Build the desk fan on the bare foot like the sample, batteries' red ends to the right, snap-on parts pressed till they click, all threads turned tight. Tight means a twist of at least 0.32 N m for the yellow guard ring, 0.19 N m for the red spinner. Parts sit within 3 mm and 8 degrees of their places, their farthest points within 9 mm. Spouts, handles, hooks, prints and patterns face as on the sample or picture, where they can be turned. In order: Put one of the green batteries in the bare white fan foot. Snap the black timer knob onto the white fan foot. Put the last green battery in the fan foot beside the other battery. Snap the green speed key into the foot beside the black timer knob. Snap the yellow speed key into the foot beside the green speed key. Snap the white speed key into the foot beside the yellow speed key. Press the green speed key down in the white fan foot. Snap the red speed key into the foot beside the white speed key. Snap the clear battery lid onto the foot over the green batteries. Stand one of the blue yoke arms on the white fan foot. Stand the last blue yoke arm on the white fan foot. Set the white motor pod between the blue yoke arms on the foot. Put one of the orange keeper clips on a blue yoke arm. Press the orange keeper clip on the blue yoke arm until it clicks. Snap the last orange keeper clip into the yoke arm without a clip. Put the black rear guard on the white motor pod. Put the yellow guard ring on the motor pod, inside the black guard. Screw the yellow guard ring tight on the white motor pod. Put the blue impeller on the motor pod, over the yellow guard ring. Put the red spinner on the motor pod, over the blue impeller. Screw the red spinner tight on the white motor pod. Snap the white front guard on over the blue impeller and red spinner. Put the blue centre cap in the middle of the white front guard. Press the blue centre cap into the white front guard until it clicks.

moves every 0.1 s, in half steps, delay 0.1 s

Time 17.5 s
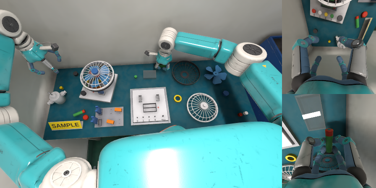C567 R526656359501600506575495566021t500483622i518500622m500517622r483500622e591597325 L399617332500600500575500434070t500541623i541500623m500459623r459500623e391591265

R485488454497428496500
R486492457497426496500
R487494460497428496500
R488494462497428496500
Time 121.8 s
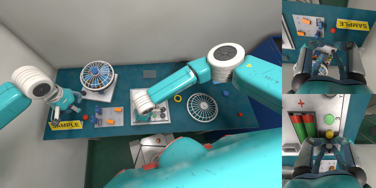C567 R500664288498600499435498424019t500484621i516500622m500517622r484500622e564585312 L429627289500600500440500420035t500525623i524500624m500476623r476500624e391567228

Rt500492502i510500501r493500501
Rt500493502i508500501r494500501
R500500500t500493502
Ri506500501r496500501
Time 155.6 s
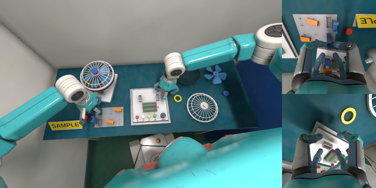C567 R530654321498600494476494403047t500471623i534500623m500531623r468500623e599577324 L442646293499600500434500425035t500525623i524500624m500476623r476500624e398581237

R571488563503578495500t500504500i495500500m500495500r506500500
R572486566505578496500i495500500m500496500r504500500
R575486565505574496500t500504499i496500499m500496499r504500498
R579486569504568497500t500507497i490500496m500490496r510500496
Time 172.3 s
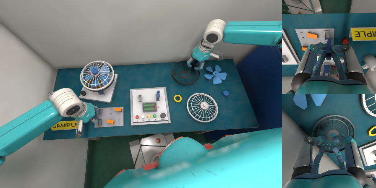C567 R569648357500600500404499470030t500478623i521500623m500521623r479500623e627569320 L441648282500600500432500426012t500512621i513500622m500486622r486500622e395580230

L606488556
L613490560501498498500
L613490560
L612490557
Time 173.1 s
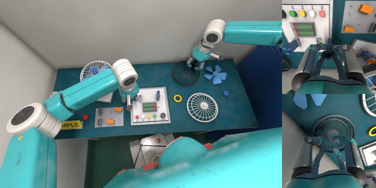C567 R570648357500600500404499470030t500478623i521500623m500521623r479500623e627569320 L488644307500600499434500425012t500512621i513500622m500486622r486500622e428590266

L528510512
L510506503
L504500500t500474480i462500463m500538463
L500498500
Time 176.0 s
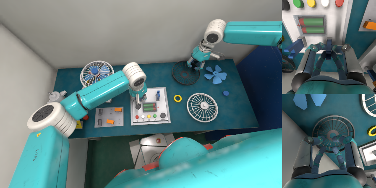C567 R570648356499600500404499470030t500478623i521500623m500521623r479500623e627570320 L496653311506600502433506426012t500512621i513500622m500486622r486500622e434594267

L493530496
L493532496
hold
L493532496
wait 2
L496516498
L498502499
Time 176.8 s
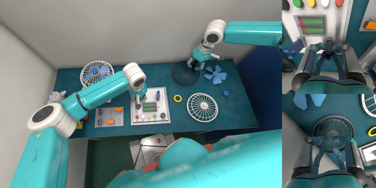C567 R570648356499600500404499470030t500478623i521500623m500521623r479500623e627570320 L496654311507600502433506426012t500512621i513500622m500486622r487500621e434594267

L498500499
hold
hold
hold
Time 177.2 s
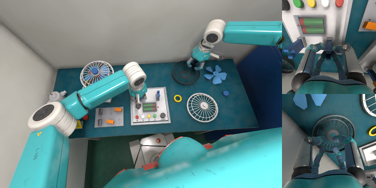C567 R570648357500600500404499470030t500478623i521500623m500521623r479500623e627570320 L496653311506600501433505426012t500512621i513500622m500486622r487500622e434594267

Lt500479486i468500475m500532475r531500476
Lt500492496i487500494m500513494r512500494
Lt500501500i501500500m500499500r499500500
Lt500502500i502500500m500498500r498500500
Lt500503500i503500500m500497500r496500500
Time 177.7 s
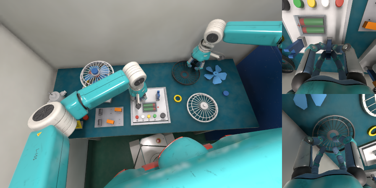C567 R570648357499600500404499470030t500478623i521500623m500521623r479500623e627569320 L496653311506600501433505426016t500514621i515500623m500485623r486500622e434594267

Lt500503500i503500500m500496500r496500500
Lt500509501i509500500m500491500r491500501
Lt500510501i510500500m500490500
Lt500506501i507500500m500494500
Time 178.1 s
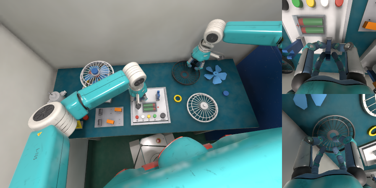C567 R570648357500600500404499470030t500478623i521500623m500521623r479500623e627570320 L495654311506600501433505426029t500521622i521500623m500478623r479500622e434594267

hold
Li500500501
L501496498r499500500
Li499500500
hold
Lt500501500
hold
L501494498
L501482498
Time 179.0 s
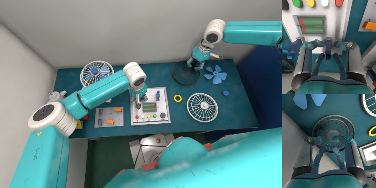C567 R570648357500600500404499470030t500478623i521500623m500521623r479500623e627570320 L496654311506600501433505426038t500525623i525500623m500474623r475500623e434594267

L501468498
L497452496
L489442495
L464450482500498500500
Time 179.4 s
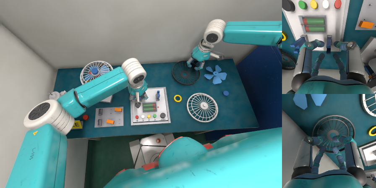C567 R570648357499600500404499470030t500478623i521500623m500521623r479500623e627570320 L495646311506600501433505426038t500526623i525500623m500474623r475500623e433592268

L439470466500496500500t500505500i506500500m500495500r495500500
L409482454500490500500t500513500i514500500m500487500r486500500
L393486446499484502500t500513500i514500500m500487500r486500500
L386488442497480501500
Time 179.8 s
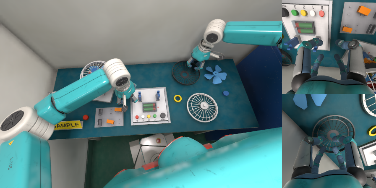C567 R570648357499600500404499470030t500478623i521500623m500521623r479500623e627570320 L480640304506600502437505422054t500534623i533500623m500467623r467500623e421589262

L384490441497476501500m500495500
L380492450496472503500e422468411
L379492465498470504500
L376490484498468504500
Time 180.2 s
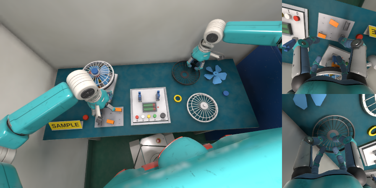C567 R569648357500600500404499470030t500478623i521500623m500521623r479500623e627569320 L457639294504600501451503413066t500540623i539500623m500461623r460500623e402584243

L374490501498466504500
L376490520498468504500
L377492534498470504500
L378492541499472502500
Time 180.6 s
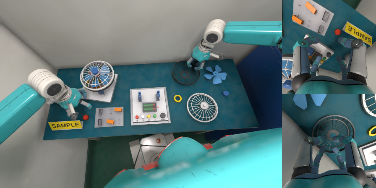C567 R569648357500600500404499470030t500478623i521500623m500521623r479500623e627569320 L427637295502600500476500403066t500540623i540500623m500460623r460500623e394577230

L377490543501474503500
L377492543501478503500
L384494542501484503500
L393496538
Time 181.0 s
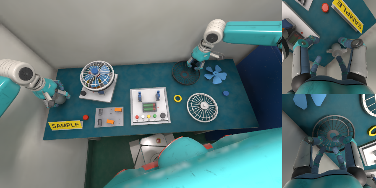C567 R570648357500600500404499470030t500478623i521500623m500521623r479500623e627569320 L401636304500600500493500400066t500540623i540500623m500460623r460500623e393574232

L410500531499496502500
L441506519
L470512511
L489508504
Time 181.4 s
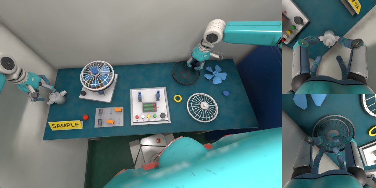C567 R570648357500600500404499470030t500478623i521500623m500521623r479500623e627569320 L384637310500600499496499400066t500540623i540500623m500460623r460500623e397574239

hold
hold
hold
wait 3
L500504500
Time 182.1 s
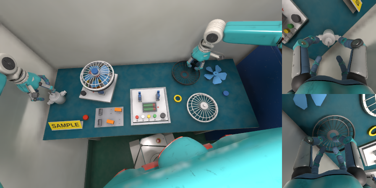C567 R570648357500600500404499470030t500478623i521500623m500521623r479500623e627569320 L383638311500600499496499400066t500540623i540500623m500460623r460500623e397575240

L500512500
L499526502
L499536502
L500548500
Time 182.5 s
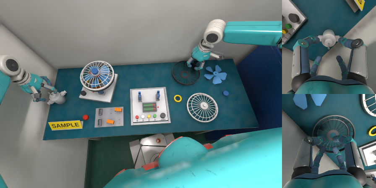C567 R570648357500600500404499470030t500478623i521500623m500521623r479500623e627569320 L383643311500600499496499400066t500540623i540500623m500460623r460500623e398576241

L501554498502502501500
L501552498
L501544498
L501530498500500500500
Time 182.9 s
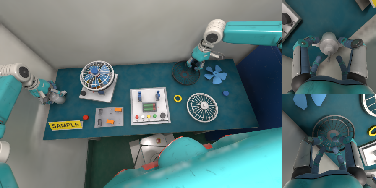C567 R569648357500600500404499470030t500478623i521500623m500521623r479500623e627569320 L383653312499600500496500400066t500540623i540500623m500460623r460500623e401582243

L501516498t500496500i496500500m500504500r504500500
L501506498t500489500i488500500m500512500r512500500
Lt500489500r512500500
Lt500492498i488500497m500512497r512500497
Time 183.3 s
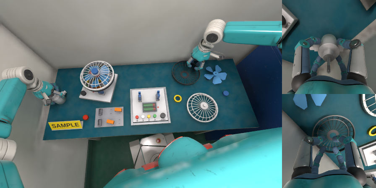C567 R570648357500600500404499470030t500478623i521500623m500521623r479500623e627569320 L383658311500600500495500400053t500533623i533500623m500467623r466500623e403584244

L500496500t500481493i472500488m500528488r527500488
Lt500471484i459500474m500541475r540500475
Lt500470484i459500474m500541475r540500475
Lt500471485i460500475m500539476r539500476
Lt500472486i461500476r538500477
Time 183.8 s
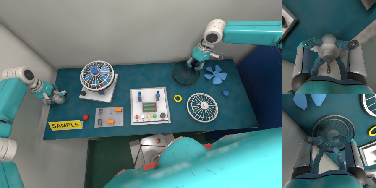C567 R569648357500600500404499470030t500478623i521500623m500521623r479500623e627569320 L383658312500600500495500400046t500529622i530500622m500470622r471500622e403584244

Lt500473486i461500477m500539477
Lm500538477r538500478
hold
hold
L501494498
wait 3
L499482497
L502470496
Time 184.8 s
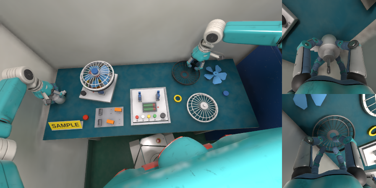C567 R569648357500600500404499470030t500478623i521500623m500521623r479500623e627569320 L383658312500600500496500400046t500529622i530500622m500470622r471500622e403584244

L514460494e481478484
L531458487
L560462479
L588470468
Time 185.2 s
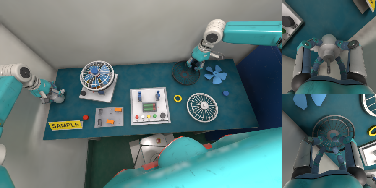C567 R569648357500600500404499470030t500478623i521500623m500521623r479500623e627570320 L386651310499600500495500400046t500529622i530500622m500470622r471500622e399580241

L608472463
L617474461
L619476460
L619476460
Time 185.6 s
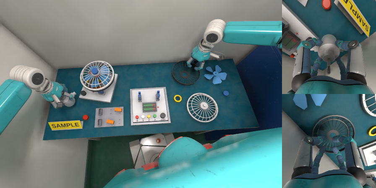C567 R570648357500600500404499470030t500478623i521500623m500521623r479500623e627570320 L407645303499600500496500400046t500529622i530500622m500470622r471500622e395579233

L621476461
L623476461e508508515
L623476466
L622474477
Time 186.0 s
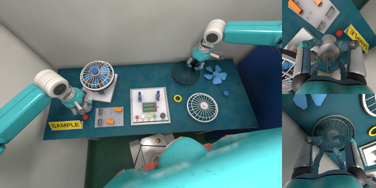C567 R569648357500600500404499470030t500478623i521500623m500521623r479500623e627570320 L430642296499600500496500400046t500529622i530500622m500470622r471500622e396581233

L623474493498504499500
L622472506498508499500
L621472523501522498500
L614470536501536498500i462500478m501538478r537500479
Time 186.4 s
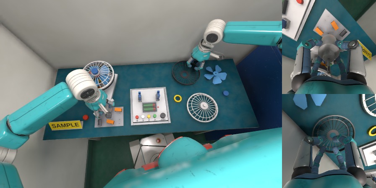C567 R569648357500600500404499470030t500478623i521500623m500521623r479500623e627570320 L459636293499600500493500400046t500529622i530500622m500470622r471500622e404585246

L607472541500546500500
L605472545501552498500
L605474545501554498500
L602478543501550498500
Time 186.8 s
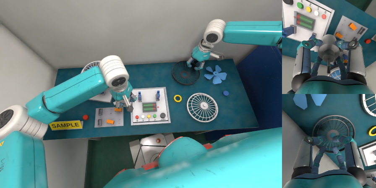C567 R569648357500600500404499470030t500478623i521500623m500521623r479500623e627570320 L480631300500600500466500406046t500529622i530500622m500470622r471500622e421585264

L596490540501540498500
L585508536500528500500
L559534525500516500500
L533552515
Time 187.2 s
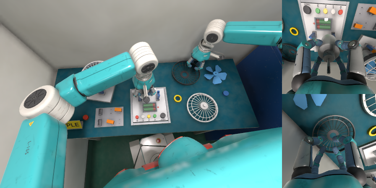C567 R570648357500600500404499470030t500478623i521500623m500521623r479500623e627570320 L503630310501600500436500423046t500529622i530500622m500470622r471500622e439582276

L512548504503502499500
L503532499
L499514497
hold
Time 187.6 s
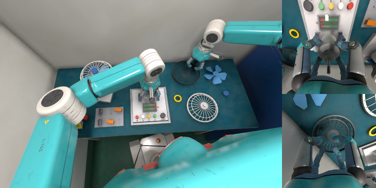C567 R569648357500600500404499470030t500478623i521500623m500521623r479500623e627570320 L507640312501600500433501426046t500529622i530500622m500470622r471500622e444586276

hold
hold
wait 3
L501500498
L503504499
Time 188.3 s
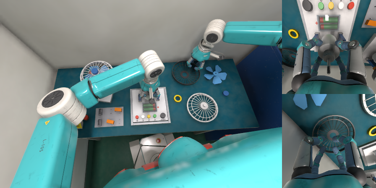C567 R570648357500600500404499470030t500478623i521500623m500521623r479500623e627570320 L507640312501600501433501425046t500529622i530500622m500470622r471500622e444587275

L503506499499498502500
L503506499
L503506499
L501508498
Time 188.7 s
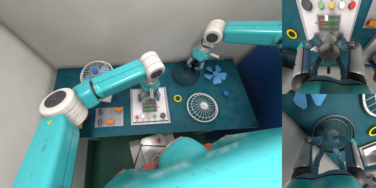C567 R570648357500600500404499470030t500478623i521500623m500521623r479500623e627570320 L508642312500600500434500425046t500529622i530500622m500470622r471500622e445587275

L501508498
L501506498
L501506498
L499506497
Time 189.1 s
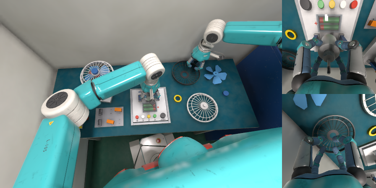C567 R570648357500600500404499470030t500478623i521500623m500521623r479500623e627570320 L508645312500600500434500425046t500529622i530500622m500470622r471500622e445588275

L499508497
L500508500
L501506498
L501506498
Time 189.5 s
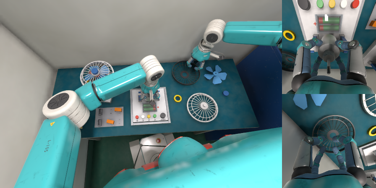C567 R570648357500600500404499470030t500478623i521500623m500521623r479500623e627570320 L508647312500600500434500425046t500529622i530500622m500470622r471500622e446590274

L499506497
L501496498m501538478
Li462500477m501538477
hold
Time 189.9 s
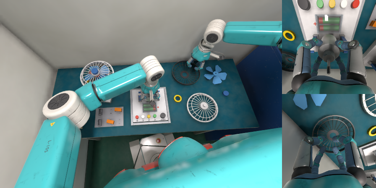C567 R570648357500600500404499470030t500478623i521500623m500521623r479500623e627570320 L508647312500600500434500425046t500529622i530500622m500470622r471500622e446590274

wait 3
L499498497t500480491i471500486m501529486r528500487
Lt500494499i491500498m500509498r509500498
Lt500501500i501500500m500499500r499500500
Lt500502500i502500500m500498500r498500500
Lt500503500i503500500m500497500r497500500
L500498500t500504500i504500500m500496500r496500500
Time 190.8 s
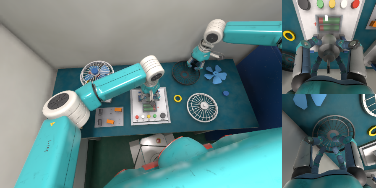C567 R570648357500600500404499470030t500478623i521500623m500521623r479500623e627570320 L508647312500600500434500425051t500532622i532500623m500467623r468500623e446590274

Lt500506500i506500500m500494500r494500500
L501496498
hold
Lt500501501
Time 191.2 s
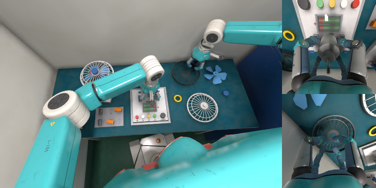C567 R570648357500600500404499470030t500478623i521500623m500521623r479500623e627570320 L508647312500600500434500425062t500537622i537500623m500462623r463500623e446590274

Lt500501501
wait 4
L501496498
L501494498
L501482498
L501466498
L500440500
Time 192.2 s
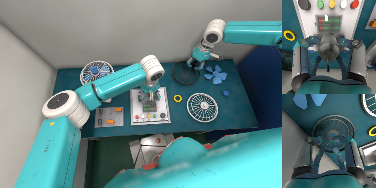C567 R570648357500600500404499470030t500478623i521500623m500521623r479500623e627570320 L508646312500600500434500425065t500539623i539500623m500461623r462500623e445589275

L496424498500502500500t500495500i495500501m500504501r504500501
L480432495500504500500t500488500i488500501m500511501r511500501
L459456493500506500500i489500500m500512500
L431494490500508500500t500490497i486500496m500515496r515500496
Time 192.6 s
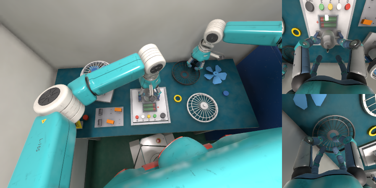C567 R570648357499600500404499470030t500478623i521500623m500521623r479500623e627570320 L506633312500600500433500426056t500534623i535500624m500465623r465500623e442583276

L408526482498512499500t500497500i496500500m500503500r504500500
L398546471500516500500t500492497i488500496m500511496r512500496
L397554459500518500500t500484494i479500491m500521491r521500491
L405556445500518500500t500503501i504500501m500497501r496500501
